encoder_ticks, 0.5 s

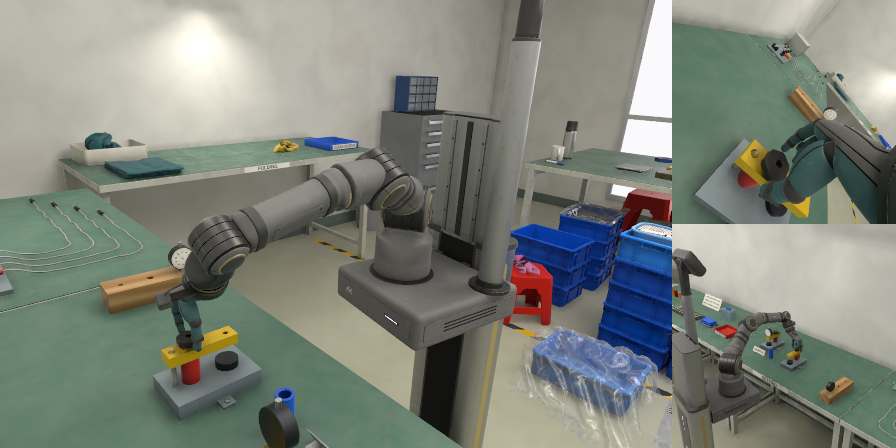R joints -40 59 -40 55 -3 80 99, 582 92 909, 0 0 -100, 10 -99 0, 32, tips 11 9 104, 13 71 105, 6 37 59. Torso joints 511. Base. Camera 744 762 1324, -52 -79 -32, -84 54 3
1589,2722,1588,2671,2018,2957,3179,32,11,9,104,13,71,105,6,37,59,511,0,0,2048

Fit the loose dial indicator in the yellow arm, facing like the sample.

1581,2670,1572,2703,2003,2959,3159,30,12,10,105,12,69,105,6,37,61,511,0,0,2048
